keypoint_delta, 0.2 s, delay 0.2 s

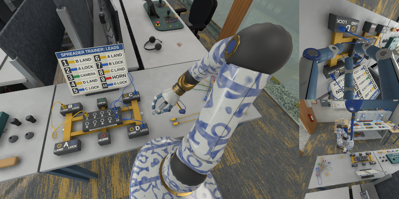R 33 599 357, -61 76 -23, -79 -61 8, 24, tips 0 -20 147, 17 10 147, -17 9 146. Base. Camera 1583, 0 81 58, 100 0 0

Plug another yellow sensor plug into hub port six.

R518488506500496486495500514t500499500i500500500m499499500 B500500500
